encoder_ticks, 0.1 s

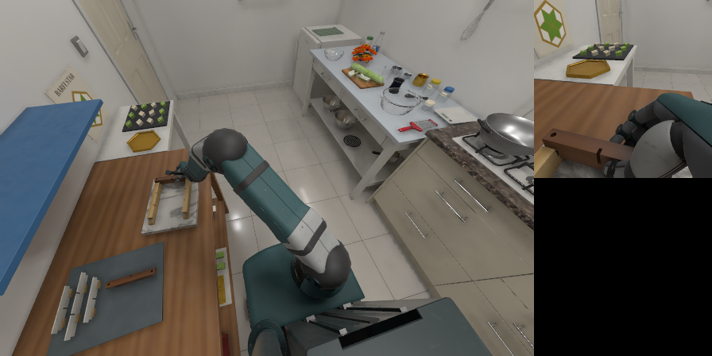R joints -36 52 93 -17 59, 606 447 58, 5 67 -74, 99 -12 -5, 16, tips 15 31 125, 24 61 124, 6 62 125. Torso joints 652. Base. Camera 11 155 753, 56 -15 -81, -25 -97 0
1635,2636,3108,1859,2715,16,15,31,125,24,61,124,6,62,125,652,0,0,2048

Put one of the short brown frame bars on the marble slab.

1636,2647,3102,1855,2715,1,15,42,122,24,57,123,6,56,122,651,0,0,2048
